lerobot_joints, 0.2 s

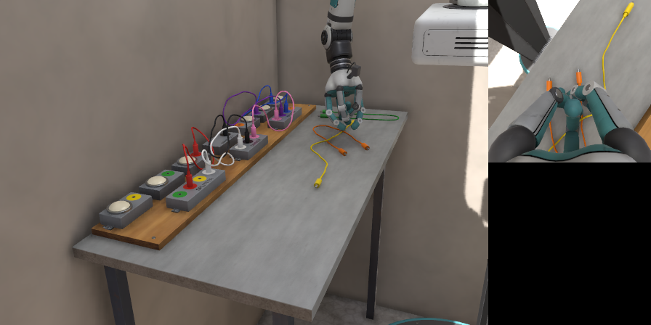R joints 34 52 116 19 42 -32, 344 -125 74, -27 44 -86, 89 -23 -40, 22, tips 0 20 115, -3 4 131, 9 13 147, 15 -15 90, -15 -5 146. Torso joints 884. Base. Camera 78 1074 473, 41 -83 -38, -91 -42 -5
{"j1.pos": 33.9, "j2.pos": 51.9, "j3.pos": 116.3, "j4.pos": 18.8, "j5.pos": 42.0, "j6.pos": -32.1, "grip.pos": 14, "thumb_x.pos": 0.0, "thumb_y.pos": 19.9, "thumb_z.pos": 115.0, "index_x.pos": -3.3, "index_y.pos": 3.7, "index_z.pos": 130.9, "middle_x.pos": 9.4, "middle_y.pos": 13.4, "middle_z.pos": 146.6, "ring_x.pos": 14.8, "ring_y.pos": -14.6, "ring_z.pos": 89.9, "little_x.pos": -15.4, "little_y.pos": -5.0, "little_z.pos": 146.2, "t1.pos": 883.8, "forward.pos": 0.0, "left.pos": 0.0, "turn_left.pos": 0.0}

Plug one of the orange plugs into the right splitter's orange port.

{"j1.pos": 39.1, "j2.pos": 55.5, "j3.pos": 105.3, "j4.pos": 12.4, "j5.pos": 57.8, "j6.pos": -31.0, "grip.pos": 16, "thumb_x.pos": 0.0, "thumb_y.pos": 25.7, "thumb_z.pos": 106.8, "index_x.pos": -16.3, "index_y.pos": 5.2, "index_z.pos": 116.4, "middle_x.pos": 9.3, "middle_y.pos": 12.8, "middle_z.pos": 146.9, "ring_x.pos": 12.3, "ring_y.pos": -16.6, "ring_z.pos": 93.0, "little_x.pos": -15.2, "little_y.pos": -5.0, "little_z.pos": 146.3, "t1.pos": 883.7, "forward.pos": 0.0, "left.pos": 0.0, "turn_left.pos": 0.0}
